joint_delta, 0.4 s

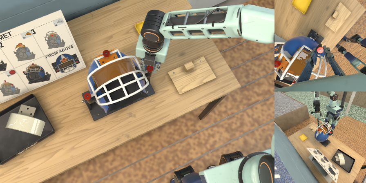R joints 14 45 53 99 -42 57 -94, 496 203 1002, 1 1 -100, -52 -85 -1, 25. Torso joints 434. Base. Camera 115 367 1976, 30 -9 -95, -29 -96 0

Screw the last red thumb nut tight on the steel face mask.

R444459412499575466823475 B500500500
